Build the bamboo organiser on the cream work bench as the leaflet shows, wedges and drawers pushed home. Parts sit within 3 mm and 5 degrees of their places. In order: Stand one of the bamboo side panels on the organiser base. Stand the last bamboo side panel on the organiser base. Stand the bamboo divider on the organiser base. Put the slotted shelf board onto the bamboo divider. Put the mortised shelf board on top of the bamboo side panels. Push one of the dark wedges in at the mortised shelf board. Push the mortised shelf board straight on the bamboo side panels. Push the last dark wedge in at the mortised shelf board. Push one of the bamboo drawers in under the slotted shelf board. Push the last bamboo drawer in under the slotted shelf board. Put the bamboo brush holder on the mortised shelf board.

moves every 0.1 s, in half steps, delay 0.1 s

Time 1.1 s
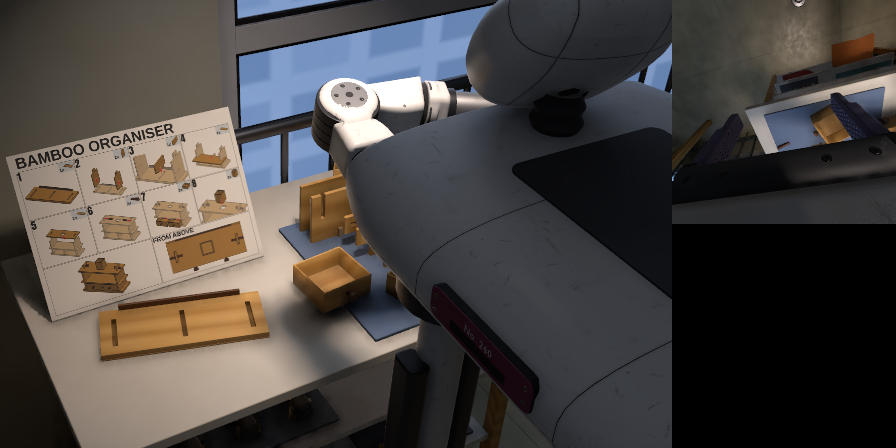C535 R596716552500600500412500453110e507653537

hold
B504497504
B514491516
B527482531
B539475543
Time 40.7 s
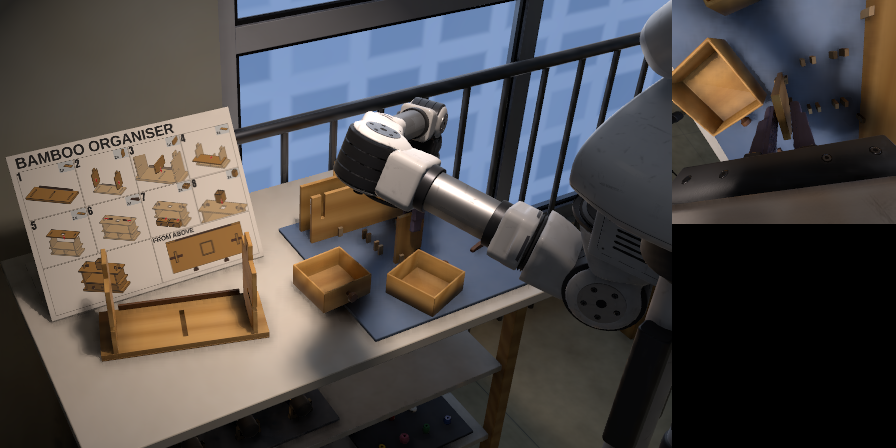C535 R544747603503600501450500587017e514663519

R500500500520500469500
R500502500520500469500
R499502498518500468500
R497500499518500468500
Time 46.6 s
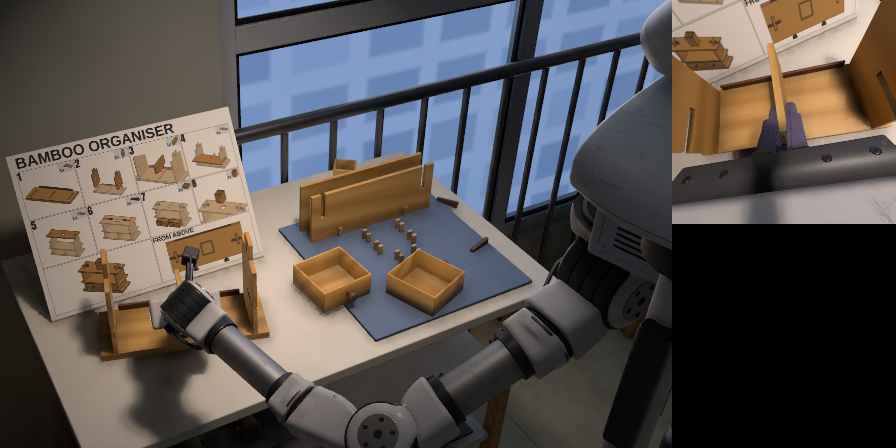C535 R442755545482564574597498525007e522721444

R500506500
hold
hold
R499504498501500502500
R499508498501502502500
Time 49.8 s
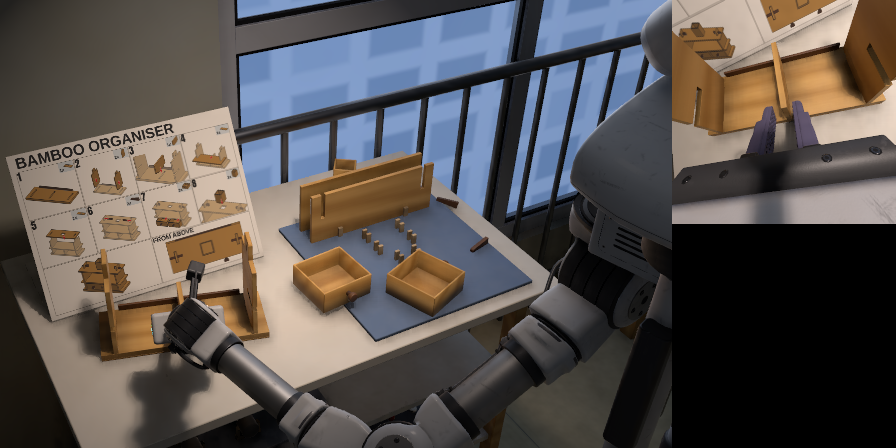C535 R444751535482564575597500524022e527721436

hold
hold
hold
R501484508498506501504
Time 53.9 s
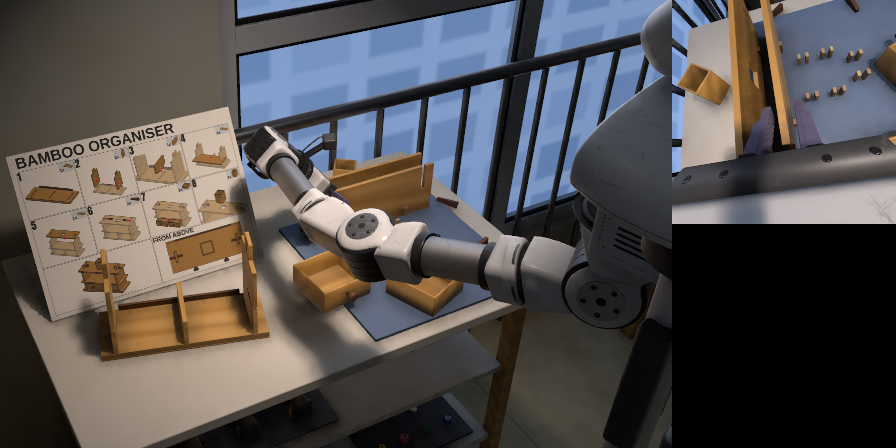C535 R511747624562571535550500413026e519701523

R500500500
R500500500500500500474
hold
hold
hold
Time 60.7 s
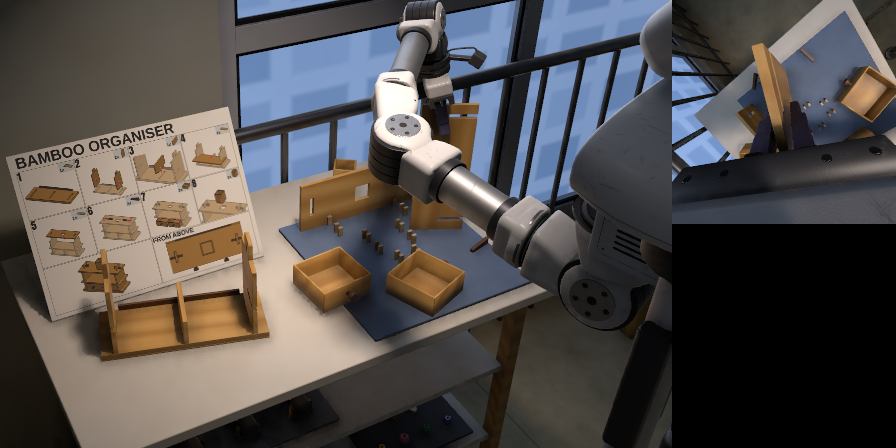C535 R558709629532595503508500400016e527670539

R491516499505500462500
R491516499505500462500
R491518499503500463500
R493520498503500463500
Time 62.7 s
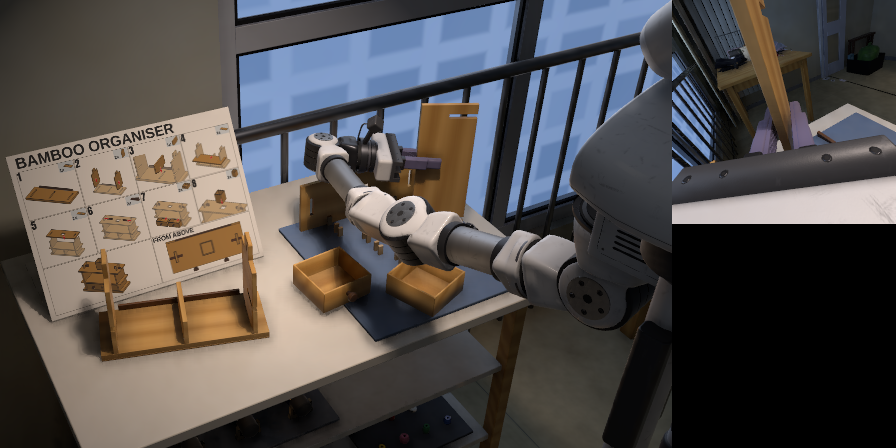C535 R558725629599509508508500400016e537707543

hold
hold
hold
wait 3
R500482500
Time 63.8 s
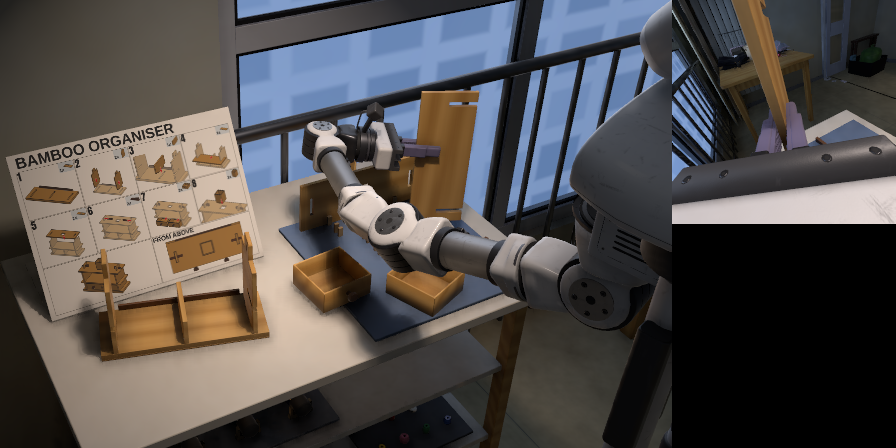C535 R554714626598511515516492402007e529708534

R446468454477474496500
R440478450475472497500
R438482449474472495500
R438486449474472495500
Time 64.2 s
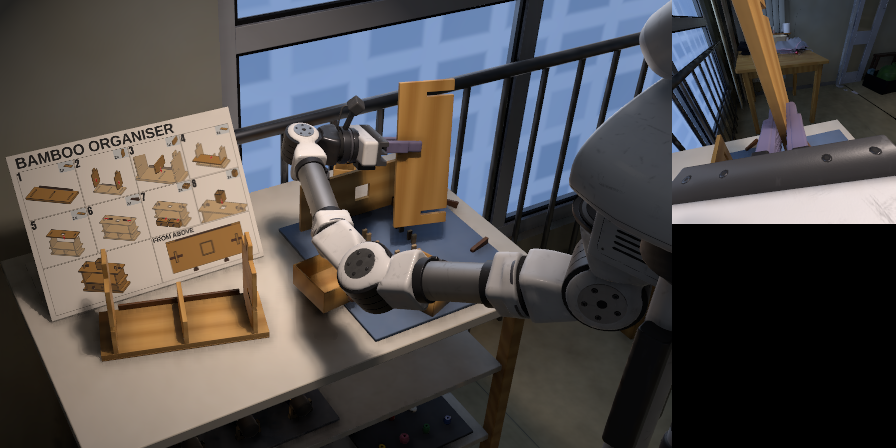C535 R541710616593513534536473411007e518713514

R437490447476472492500
R437490447478472491500
R437492447478472491500
R437492447477472490500e485498416
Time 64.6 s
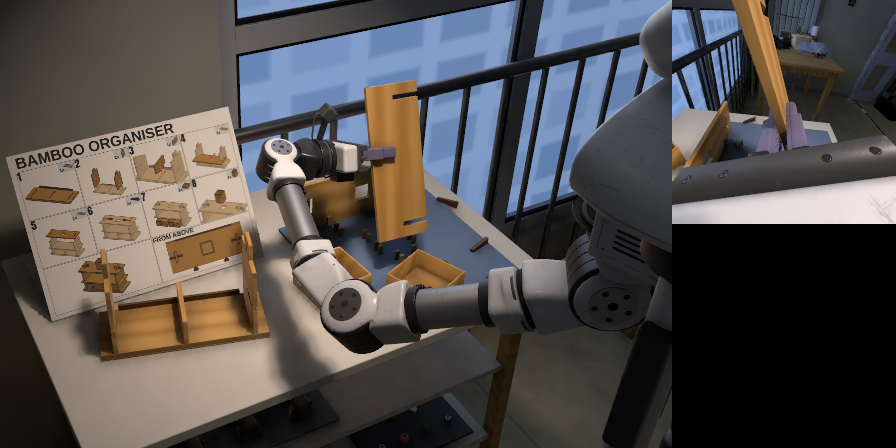C535 R529708606586516548550458425007e513716495

R437494447479472489500
R435494448481472488500
R435496448480472486500
R437496447482472486500
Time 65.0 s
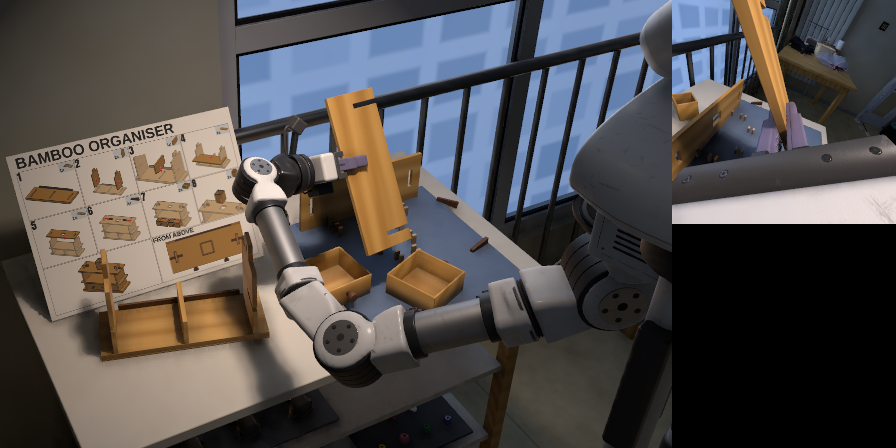C535 R515707595575517563560442445007e511715478

R436496445484472485500
R435498446483470483500
R435498446483470483500
R435498446485472482500
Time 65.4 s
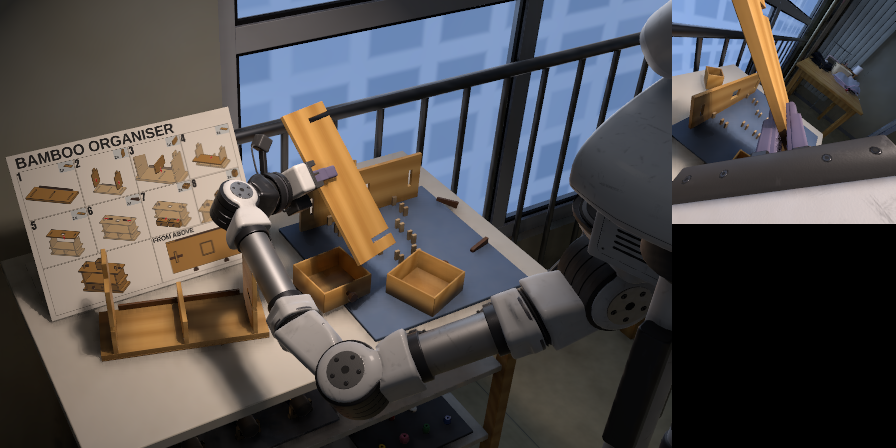C535 R501707583562519576562429467007e512715464

R435500446487472482500
R435500446487470482500
R436500445488470481500
R436500443490470480500
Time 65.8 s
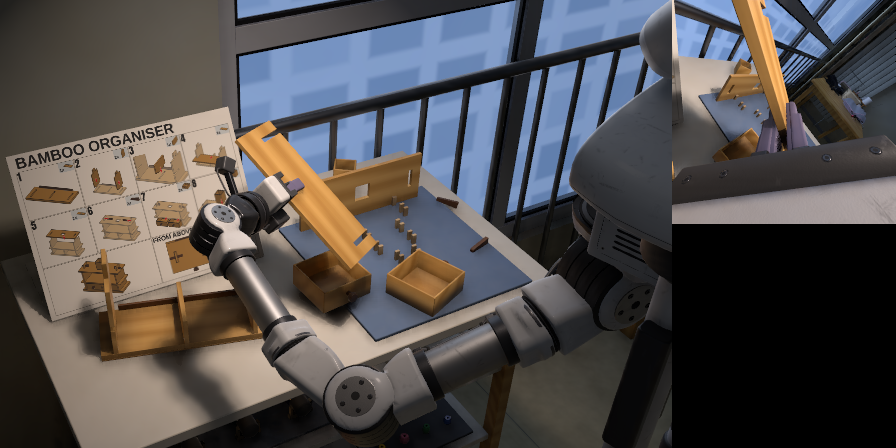C535 R486707571546519587556418488007e515714452

R434502444490470478500
R434504444492470478500
R434504444494470479500
R434504444494470479500e515488460
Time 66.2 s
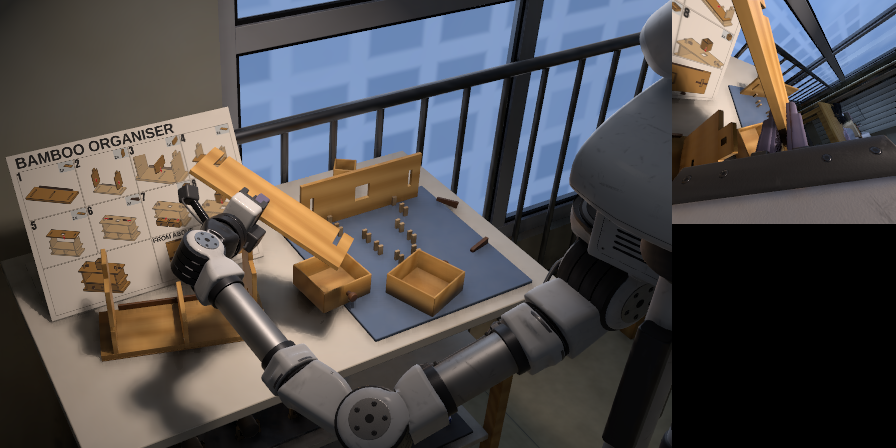C535 R471708559529519594542410505007e519714442

R434506444495470476500e514486463
R434506444498470477500
R434508444498470477500
R436512443500470477500
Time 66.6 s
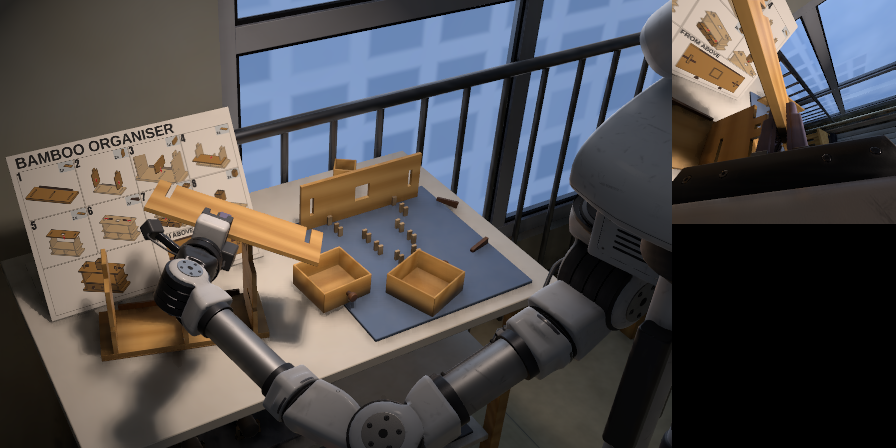C535 R457709547510519598523404516007e522711435

R438514442502470476500
R438520444502470478500
R443526451503472480500
R456528463504478481500
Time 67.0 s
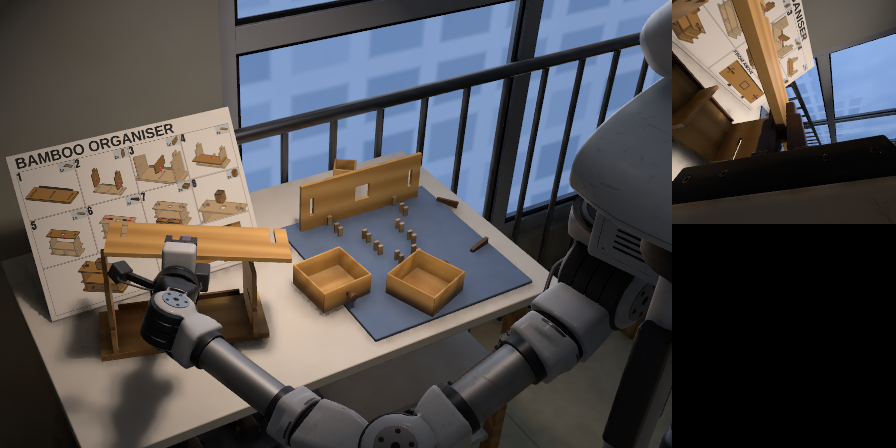C535 R443714536492517598503402518007e525712431

R472524476503484486500
R487514488
hold
hold
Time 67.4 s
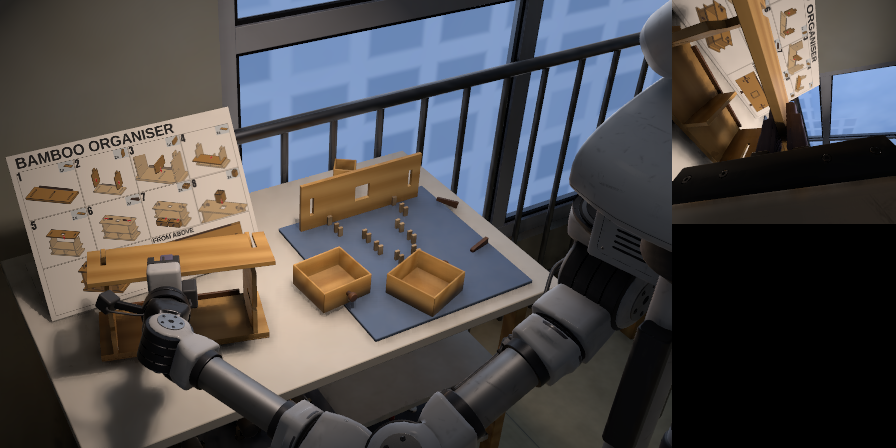C535 R439717533486517597495401517007e526713430

hold
R500502500
R501506502
R501508502
R498508501
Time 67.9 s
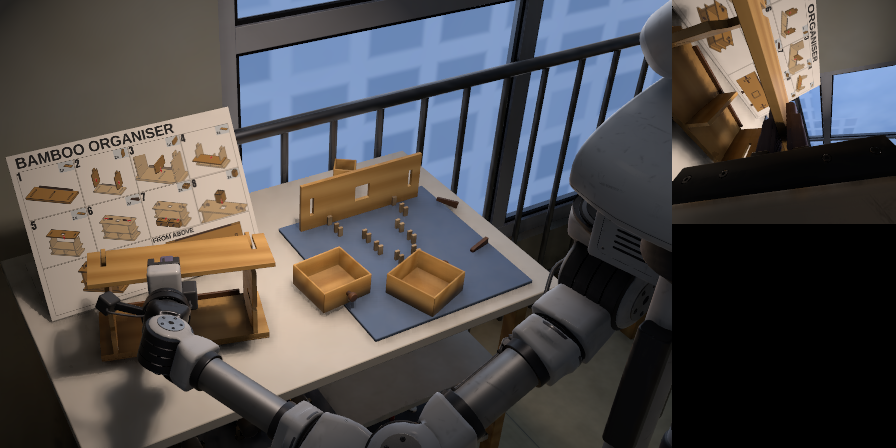C535 R439718533486517597496401517007e526714430

R500508500
R500508500502498499500
R500508500
R500508500500500500500
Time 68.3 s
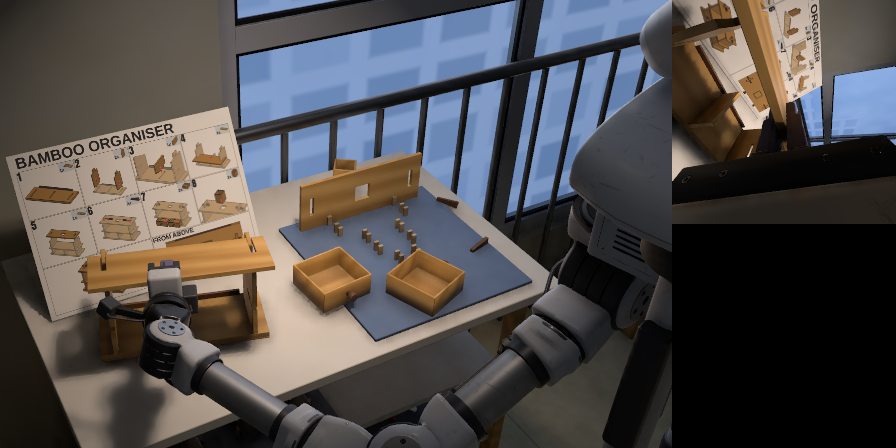C535 R439721533485517597495401516007e527715431

hold
hold
hold
R500514500
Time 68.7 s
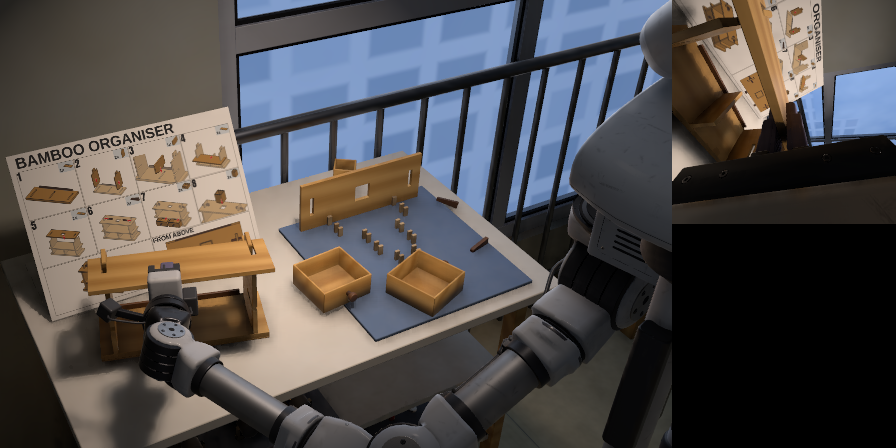C535 R439721533485517597495401517007e527715431

R500530500
R501538502
R500538500
R502540499502500499500
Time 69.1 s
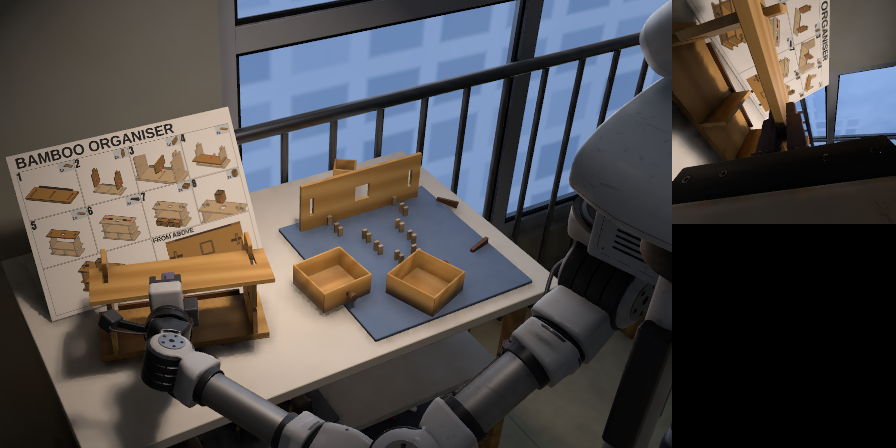C535 R439728533485517597495401516007e528719432

R500540500504500500500
R501542502511500502500
R501544502517500504500
R500546500521500505500
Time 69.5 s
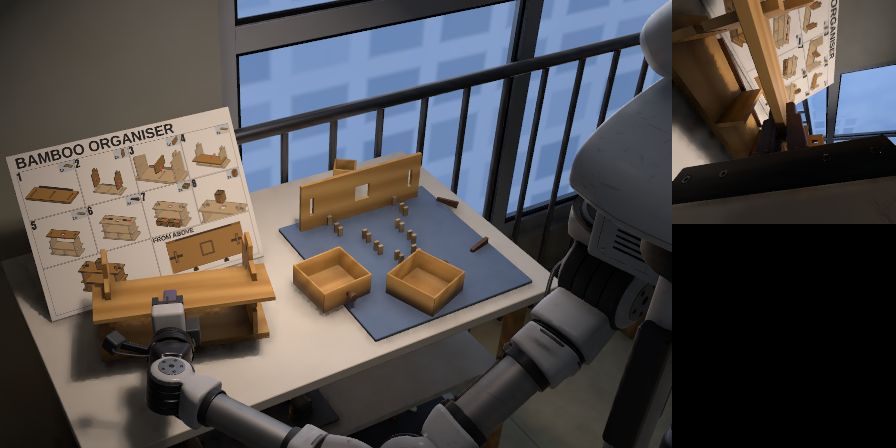C535 R439738533485509598497400509007e530728437

R500546500521500505500
R501544502519500504500
R500540500514498503500
R500530500510498503500
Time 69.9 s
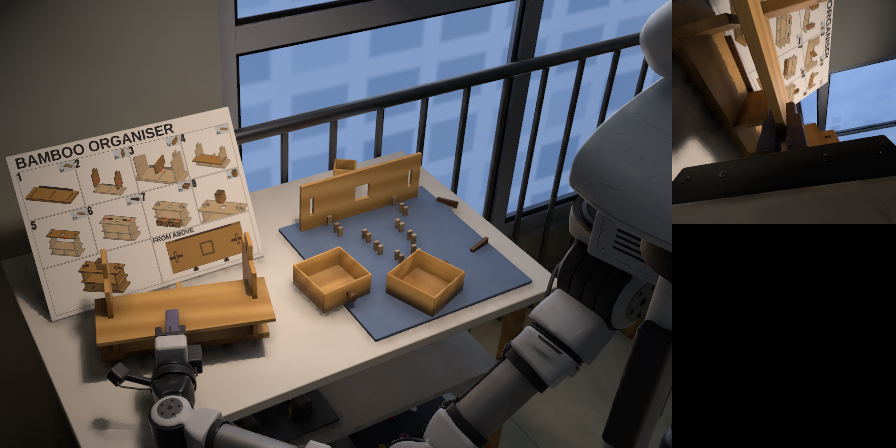C535 R439747533485496599500400496007e533736445

R500520500
R500510500
R500504500
hold
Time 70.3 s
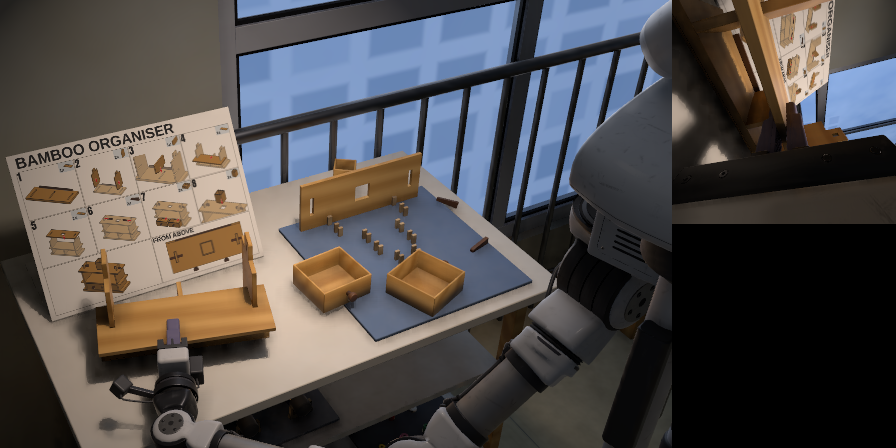C535 R439750533484494599501400494007e533737447

hold
R499500503500502500500
R498500505
R498500505
R500500504
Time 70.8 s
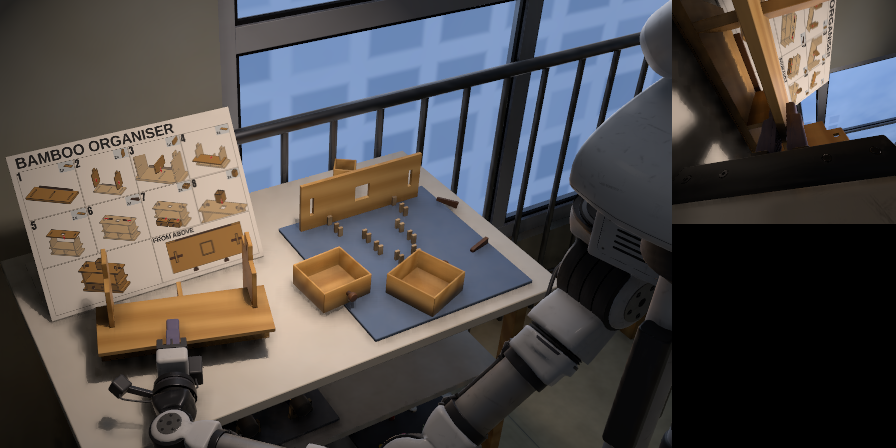C535 R439751534485494599501400494007e532737448

hold
R500502504
hold
R500502504
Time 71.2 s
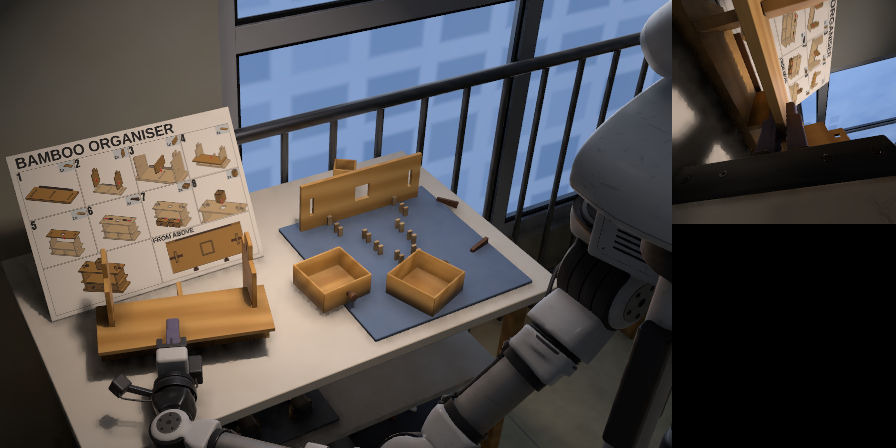C535 R438751535485494599501400494007e532737449

R499502503497500499500
R498500505
R498500507496500500500
R499500509496500500500
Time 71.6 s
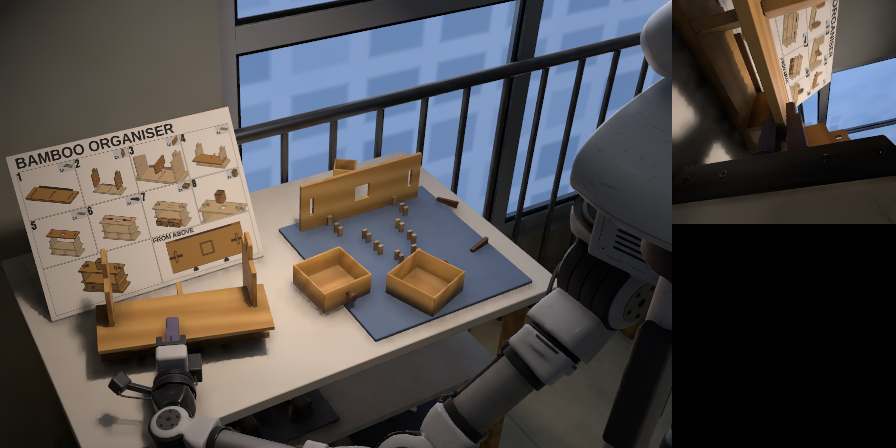C535 R438751536485496599500400496007e531736449

hold
hold
hold
R497498508497498499500
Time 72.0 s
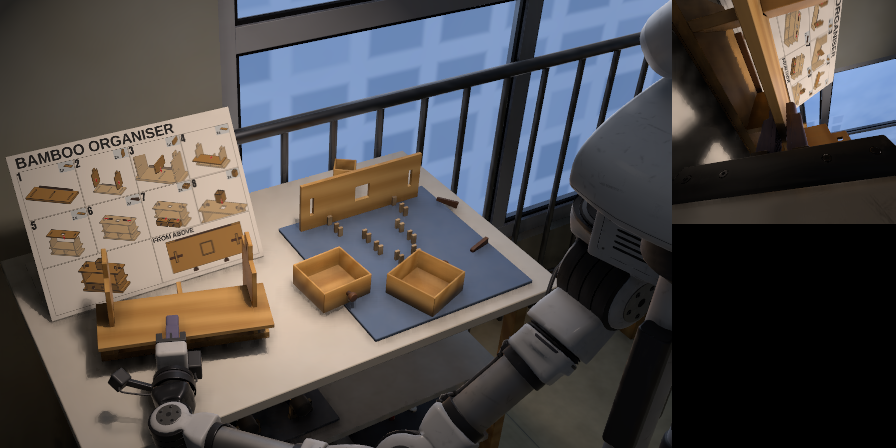C535 R438751536485497599500400497007e531736448

R495498515495498498500
R495498521496500500500
R494498524
R492498529
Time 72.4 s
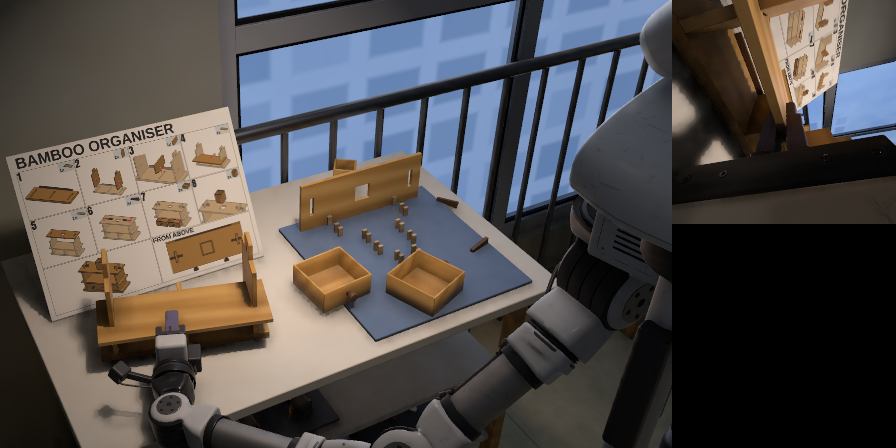C535 R437751540485500599500400500007e529735450

R492498529
R494498524
R494498517
R497498514
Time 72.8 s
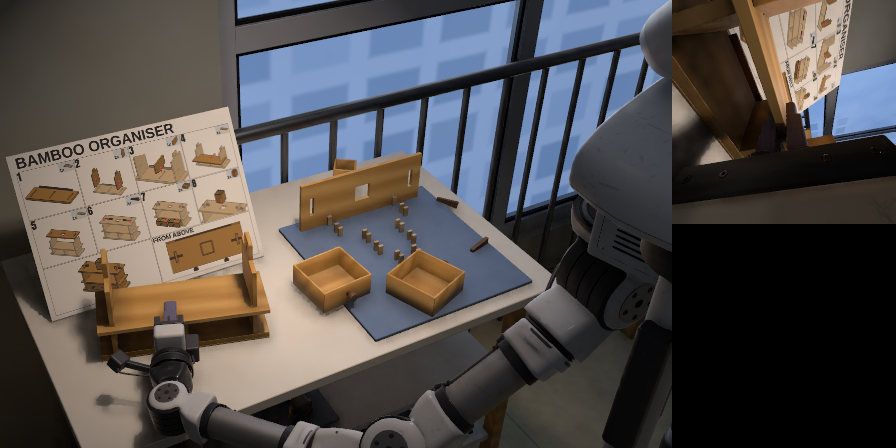C535 R436751546485500599500400500007e527734453

R498498511
hold
R499500503
hold
